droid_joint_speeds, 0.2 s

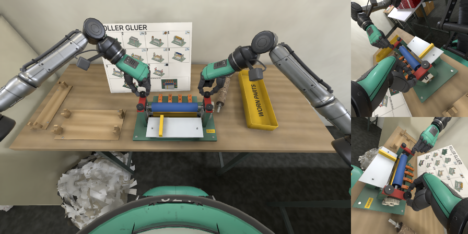R joints 49 44 -40 104 83 -78 -35, 476 -120 927, -1 1 -100, 23 97 1, 6, tips 6 31 123, 16 62 125, 7 44 66, -9 40 58, -21 40 53. L joints 64 44 -55 91 100 -84 -63, 478 129 927, 0 0 -100, 22 97 0, 5, tips 23 -33 123, 15 -63 125, 6 -44 66, -10 -40 59, -21 -40 54. Torso joints 259. Base. Head 0 50. Camera 122 0 1299, 55 0 -83, 0 -100 0

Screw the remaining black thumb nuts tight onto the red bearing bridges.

[-0.06, 0.16, -0.05, 0.26, -0.29, 0.27, 0.66, 1.00, 0.008, 0.005, -0.003, 0.000, 0.000, 0.000, 0.000, 0.000, -0.005, 0.000, 0.005, -0.006, 0.000, 0.000, 0.000, 0.09, -0.16, -0.04, -0.23, 0.08, -0.31, -0.49, 1.00, -0.005, 0.001, -0.001, 0.000, 0.000, 0.000, 0.000, 0.000, -0.005, 0.000, 0.000, 0.000, -0.002, -0.005, -0.007, 0.000, -0.001, 0.000, 0.01, 0.00, 0.00]
